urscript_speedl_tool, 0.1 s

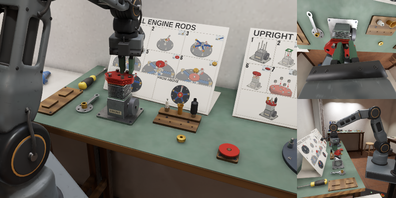R -61 329 801, 0 100 0, 99 0 -13, 16. Base. Camera 488, 1 48 88, 100 -2 0

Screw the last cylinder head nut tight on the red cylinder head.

speedl(in_tool([0.004, -0.003, 0.000, 0.00, 0.00, -2.22]), a=5)
rq_move(212)
set_base([0.000, 0.000, 0.00])
